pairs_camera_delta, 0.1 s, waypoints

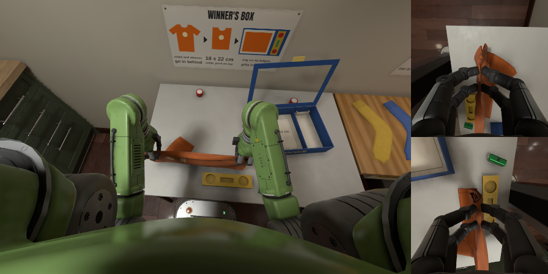R 143 82 662, -1 55 84, -7 83 -55, 0, tips 18 -9 143, 18 7 143, -18 8 143, -18 -8 143. L -202 58 651, -1 49 87, 7 -87 49, 0, tips 18 9 144, 18 -7 142, -18 -8 143, -18 8 143. Base. Camera 789, 0 -44 -90

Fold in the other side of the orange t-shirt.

R: position x=+0 y=-1 z=+2 rotation rx=-0.8 ry=+0.0 rz=+0.0 thumb thumb_x=+0 thumb_y=+26 thumb_z=-16 index index_x=+0 index_y=-36 index_z=-26 middle middle_x=+0 middle_y=-37 middle_z=-26 ring ring_x=+0 ring_y=+37 ring_z=-25 | L: position x=+0 y=-2 z=+3 rotation rx=-0.5 ry=+0.2 rz=+0.0 thumb thumb_x=+0 thumb_y=-25 thumb_z=-15 index index_x=+0 index_y=+34 index_z=-24 middle middle_x=+0 middle_y=+37 middle_z=-26 ring ring_x=+0 ring_y=-37 ring_z=-26 | base forward=+0 left=+0 turn_left=+0.0
